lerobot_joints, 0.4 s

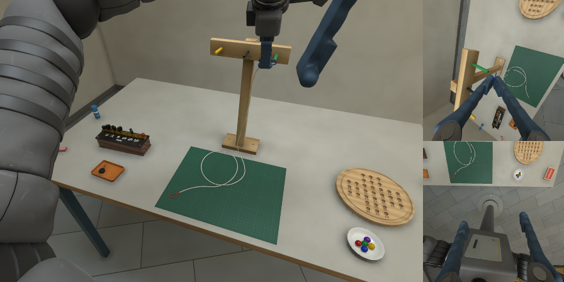R joints 144 16 -93 90 -83 126 -168, 340 0 543, 0 0 -100, 36 -93 0, 124. L joints 119 34 -100 85 -121 103 -56, 661 205 404, 43 7 -90, -86 -28 -43, 1. Camera 94 42 633, 66 37 -65, 49 -87 0
{"right_j1.pos": 143.6, "right_j2.pos": 15.9, "right_j3.pos": -92.7, "right_j4.pos": 89.7, "right_j5.pos": -82.6, "right_j6.pos": 126.3, "right_j7.pos": -167.6, "right_grip.pos": 100, "left_j1.pos": 119.2, "left_j2.pos": 34.0, "left_j3.pos": -100.1, "left_j4.pos": 84.5, "left_j5.pos": -120.8, "left_j6.pos": 103.0, "left_j7.pos": -55.8, "left_grip.pos": 1}

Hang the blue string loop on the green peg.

{"right_j1.pos": 143.6, "right_j2.pos": 15.9, "right_j3.pos": -92.7, "right_j4.pos": 89.7, "right_j5.pos": -82.6, "right_j6.pos": 126.3, "right_j7.pos": -167.6, "right_grip.pos": 100, "left_j1.pos": 118.4, "left_j2.pos": 33.3, "left_j3.pos": -100.3, "left_j4.pos": 82.3, "left_j5.pos": -120.7, "left_j6.pos": 102.2, "left_j7.pos": -56.9, "left_grip.pos": 0}
